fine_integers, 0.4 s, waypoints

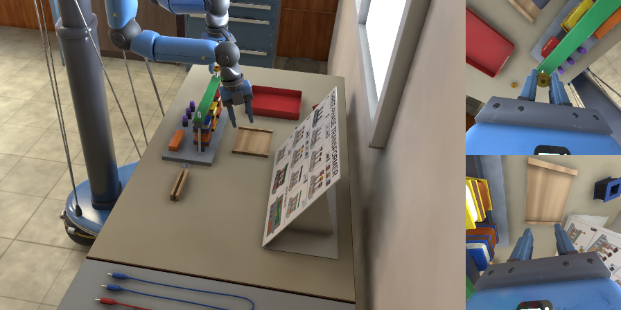R 426 -342 895, 24 -9 -97, 97 10 24, 44. L 354 -146 978, 1 0 -100, -96 -27 -1, 27. Base. Camera 272 -1534 1672, 9 79 -61, 100 -8 4
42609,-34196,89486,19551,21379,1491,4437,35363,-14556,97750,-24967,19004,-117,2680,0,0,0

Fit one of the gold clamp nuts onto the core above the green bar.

42597,-34191,89484,19549,21378,1489,4437,35372,-14554,96334,-24966,19003,-118,0,-3,6,3
